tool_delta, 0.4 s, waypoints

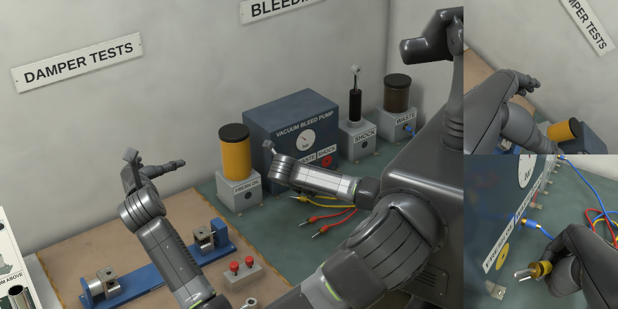R 107 1090 1455, -19 92 36, 88 -1 48, 0, tips 12 58 100, 24 28 93, 7 46 63, -10 43 55, -22 42 50. L -223 737 1119, 49 17 86, 87 -21 -45, 96, tips 15 12 123, 21 -106 124, 4 -106 125, -13 -107 122, -28 -104 102. Base. Camera 1124, -5 54 84, 100 8 0

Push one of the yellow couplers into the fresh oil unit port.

R500501500t511514486i500499499m500500498r500500500l500500499 L500500500500500500500 B500500499
